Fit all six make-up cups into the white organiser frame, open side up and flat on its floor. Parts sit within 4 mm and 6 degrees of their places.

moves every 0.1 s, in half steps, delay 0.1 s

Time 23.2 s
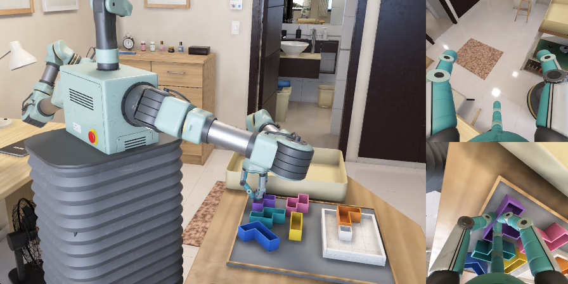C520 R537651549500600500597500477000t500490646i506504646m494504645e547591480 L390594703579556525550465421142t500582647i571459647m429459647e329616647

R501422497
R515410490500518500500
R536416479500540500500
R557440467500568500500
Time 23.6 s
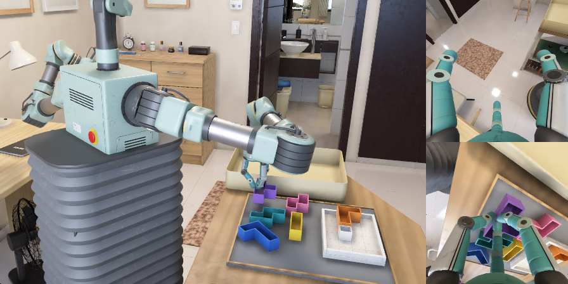C520 R538640549500600500596500473000t500490646i506504646m495504645e548587480 L390594703579556525550465421142t500582647i571459647m429459647e329616647

R575466458500588500500i483490488
R586484453500600500500
R591494450500604500500
R593498452500606500500
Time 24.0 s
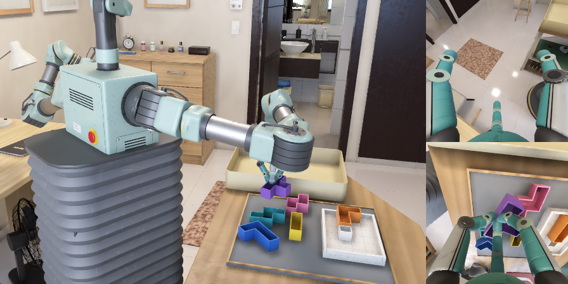C520 R552635542499600500569500427000t500490646i506504646m495504645e545583472 L390594703579556525550465421142t500582647i571459647m429459647e329616647

R591498450499606498500
R591498450501606497500
R591498450499604498500
R591498450501604497500
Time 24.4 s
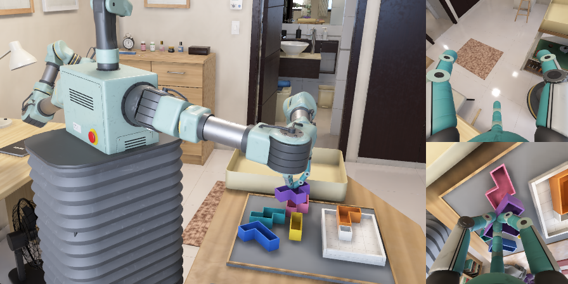C520 R564635535500600500524500403000t500490646i506504646m495504645e543582469 L390594703579556525550465421142t500582647i571459647m429459647e329616647

R590498451499606498500
R590498451499606498500
R591496453499606498500
R591498453500606500500
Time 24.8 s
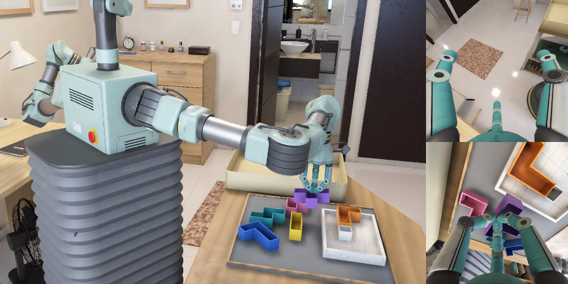C520 R581635527500600500460500408000t500490646i506504646m495504645e542582468 L390594703579556525550465421142t500582647i571459647m429459647e329616647

R593498452501606497500
R593498452501606497500
R590498451499604498500
R590496451500604500500
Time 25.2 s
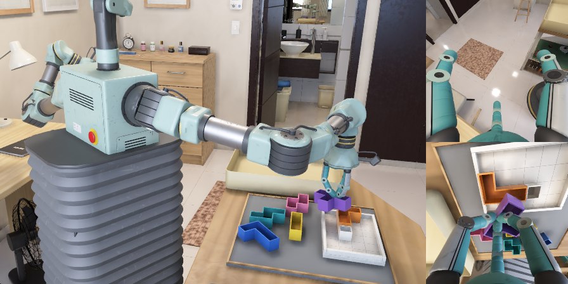C520 R596635519500600500416500445000t500490646i506504646m495504645e544583472 L390594703579556525550465421142t500582647i571459647m429459647e329616647

R590496451500604500500
R588498452499602498500
R581502456499598498500
R567510463499580498500
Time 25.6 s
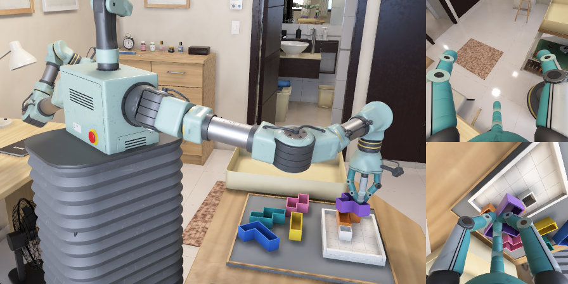C520 R608635512499600500400499492000t500490646i506504646m495504645e547584477 L390594703579556525550465421142t500582647i571459647m429459647e329616647

R546520475499556498500
R525524486499530498500
hold
hold
